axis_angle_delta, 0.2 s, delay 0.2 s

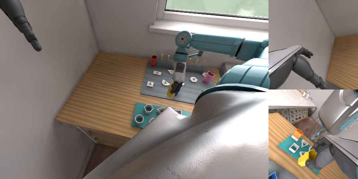R 228 -438 182, 0 -1 -100, -57 82 -1, 35, tips 15 21 124, 21 71 125, 4 71 125. L 473 -27 499, 0 0 -100, -100 0 0, 96, tips 15 12 123, 21 -106 124, 4 -106 125. Base. Head -40 54. Camera 82 -47 660, 45 -38 -81, -64 -77 0

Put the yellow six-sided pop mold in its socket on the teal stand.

right position: 2.9 8.5 -1.7; rotation: 0.18 -0.17 0.97 3.1; gripper: 2.0; thumb: 0.1 1.7 -0.4; index: 0.0 -1.2 -0.3; middle: 0.1 -0.5 -0.2
left position: 0.0 0.0 0.0; rotation: -0.92 0.06 -0.39 0.1
base: 0.0 0.0 0.0
head: 0.1 -0.1
